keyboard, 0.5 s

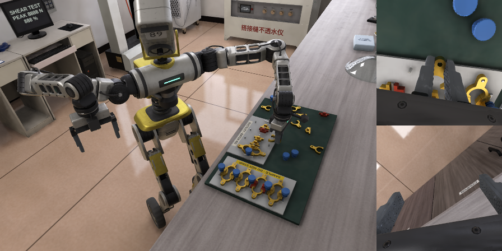R -341 584 669, 0 100 0, 87 0 49, 110. L 325 820 878, 1 100 0, -60 1 -80, 15. Base. Camera 881, -5 63 78, 100 8 0

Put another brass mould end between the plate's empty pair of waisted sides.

L> a34 f10 w3 q4 x15
